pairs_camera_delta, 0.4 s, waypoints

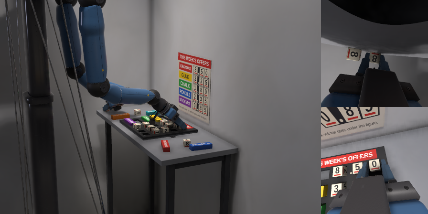R 104 90 2163, 64 61 47, 42 23 -88, 39. L -311 6 2542, -57 33 75, -75 17 -64, 29. Base. Camera 663, 1 -97 -25

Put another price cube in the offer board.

R: position x=+0 y=-24 z=-7 rotation rx=+0.1 ry=+0.0 rz=-0.1 | L: position x=+10 y=-30 z=-12 grip=-5 | base forward=+0 left=+0 turn_left=+0.0
